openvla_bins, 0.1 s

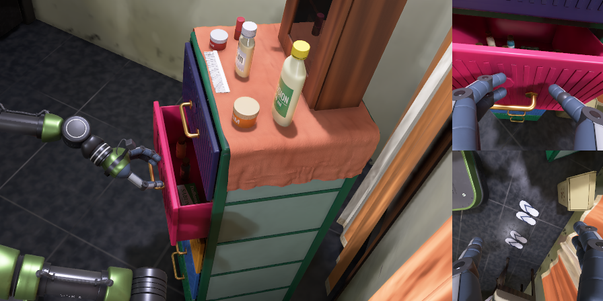R -245 404 1083, -11 62 77, 99 5 10, 126, tips 0 -75 146, 12 74 147, -12 74 147. L -193 58 1331, 79 22 58, 21 78 -59, 62, tips 0 40 146, 12 -39 147, -12 -38 146. Camera 1912, 11 -62 -77

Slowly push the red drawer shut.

128 128 128 128 128 128 255 128 128 128 128 128 128 128 128 128 137 127 130 128 128 128 125 128 128 128 128 128 128 128 128 128
